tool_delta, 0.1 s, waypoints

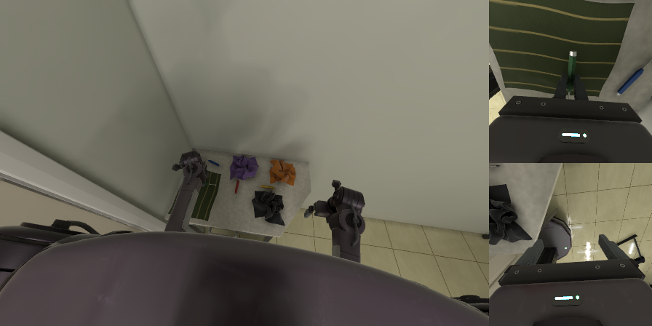R 319 693 177, 0 100 0, 99 0 -15, 110. L -211 748 361, 0 100 0, 14 0 99, 13. Base. Head 9 57. Camera 1598, 0 84 54, 100 0 0

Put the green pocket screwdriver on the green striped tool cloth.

R500501500 L526518506500501500496 B500500500 E503497
